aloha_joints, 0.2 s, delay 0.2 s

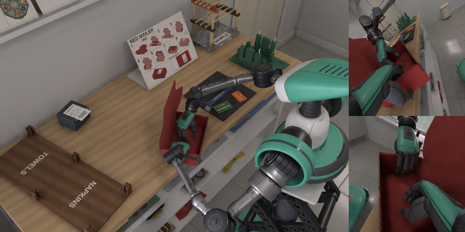R joints 78 20 -86 70 99 -61 -24, 502 34 22, -25 -6 -97, 29 95 -14, 20, tips 15 29 124, 21 64 125, 4 65 125, -12 65 122, -27 67 110. L joints 30 53 -32 105 87 -63 -47, 455 167 25, 4 -12 -99, -29 95 -12, 23, tips 16 -33 123, 21 -70 126, 4 -70 125, -13 -73 121, -28 -67 109. Torso joints 270. Base. Camera -59 1030 1330, 38 -59 -71, -84 -55 0
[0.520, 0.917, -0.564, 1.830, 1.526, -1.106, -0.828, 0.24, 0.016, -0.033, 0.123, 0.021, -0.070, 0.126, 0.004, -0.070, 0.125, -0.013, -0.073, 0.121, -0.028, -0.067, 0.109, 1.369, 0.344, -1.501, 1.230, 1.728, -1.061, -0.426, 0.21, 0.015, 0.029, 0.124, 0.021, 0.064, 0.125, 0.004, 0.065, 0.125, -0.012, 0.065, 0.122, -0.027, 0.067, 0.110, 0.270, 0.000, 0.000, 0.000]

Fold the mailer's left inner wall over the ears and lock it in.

[0.622, 0.873, -0.640, 1.787, 1.458, -1.231, -0.825, 0.08, 0.016, -0.051, 0.116, 0.021, -0.053, 0.122, 0.004, -0.064, 0.124, -0.013, -0.069, 0.121, -0.028, -0.066, 0.109, 1.354, 0.322, -1.509, 1.190, 1.741, -1.079, -0.444, 0.23, 0.015, 0.030, 0.124, 0.021, 0.064, 0.125, 0.004, 0.070, 0.128, -0.014, 0.078, 0.125, -0.027, 0.067, 0.109, 0.269, 0.000, 0.000, 0.000]
